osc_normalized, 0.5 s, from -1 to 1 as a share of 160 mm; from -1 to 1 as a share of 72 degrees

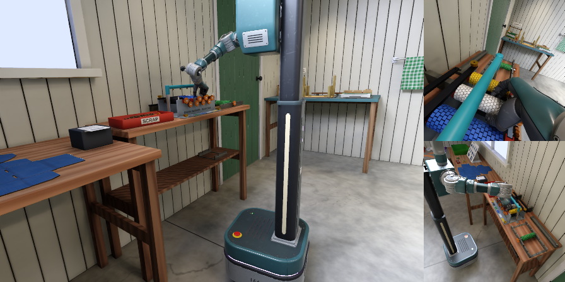R 530 -226 917, 37 -15 -91, -14 -98 10, 36, tips 14 22 124, 23 74 126, 6 71 125, -10 43 56, -22 41 51. Base. Camera -290 1073 1015, 47 -84 -25, -88 -48 -4

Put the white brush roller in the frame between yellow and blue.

[0.000, 0.000, 0.000, 0.000, 0.000, 0.000, -0.08, 0.005, -0.054, 0.002, 0.006, 0.007, 0.000, 0.007, 0.058, 0.003, 0.001, -0.015, 0.051, 0.003, -0.011, 0.040, 0.000, 0.000, 0.000]
